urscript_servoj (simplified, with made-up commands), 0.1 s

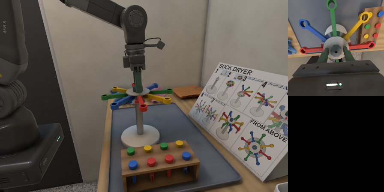R joints -8 26 89 0 65 8, 517 1 223, 1 0 -100, 0 -100 0, 48. Torso joints 473. Base. Camera 461 -539 396, 13 92 -36, 99 -16 -4
servoj([-0.1442, 0.4510, 1.5467, 0.0018, 1.1357, 0.1458])
rq_move(143)
set_torso([0.473])
set_base([0.000, 0.000, 0.0000])

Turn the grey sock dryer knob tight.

servoj([-0.1445, 0.4558, 1.5418, -0.0018, 1.1450, -0.3408])
